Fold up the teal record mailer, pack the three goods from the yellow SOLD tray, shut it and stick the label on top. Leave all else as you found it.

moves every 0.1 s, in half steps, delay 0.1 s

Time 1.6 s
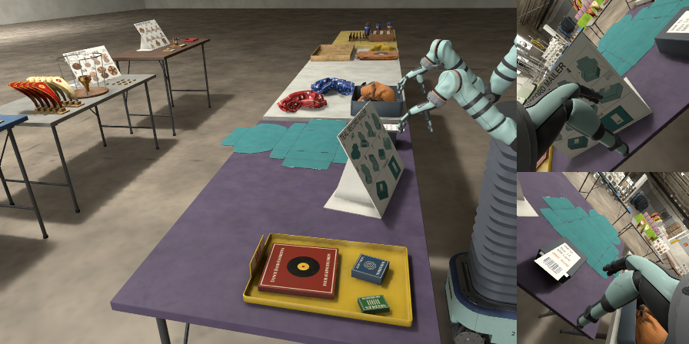C526 R661623686500600500404500529081t513490603i518589604m503590605e739626676 L634631591500600500596500471081t513510603i518411604m503410605e707629553

B492554484
B491557483
B490560482
B490561482
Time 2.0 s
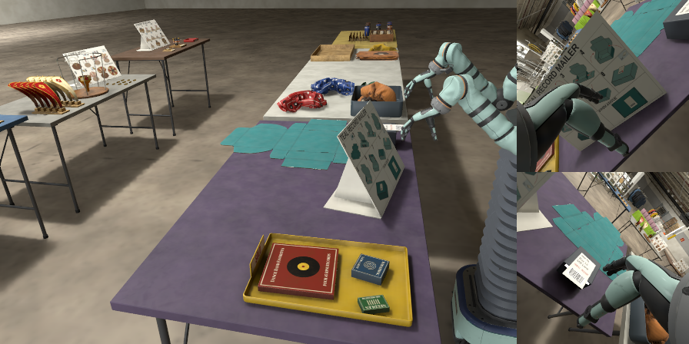C526 R663623663500600500406500535081t513490603i518589604m503590605e740626646 L630631570500600500594500465081t513510603i518411604m503410605e700629525

B490563481
B490565480
B490567480
B489568480
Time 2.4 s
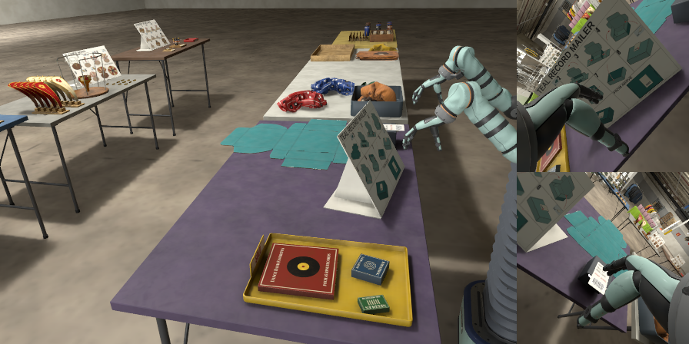C526 R663623643500600500408500539081t513490603i518589604m503590605e739626626 L626631552500600500592500460081t513510603i518411604m503410605e694629506

B489570479
B489572479
B489572479
B489573478
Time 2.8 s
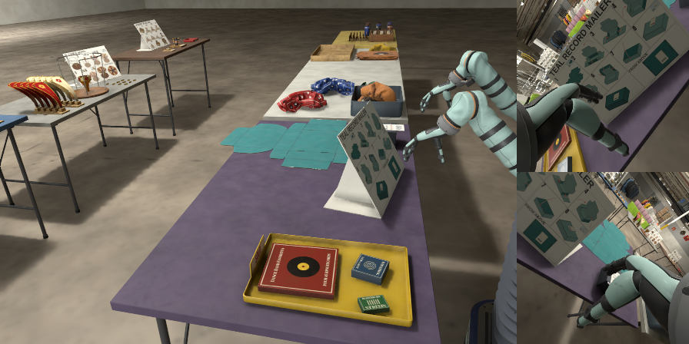C526 R662623617500600500411500545081t513490603i518589604m503590605e737626595 L619631528500600500589500455081t513510603i518411604m503410605e684629479

B489574478
B489574478
B489574478
B489574477
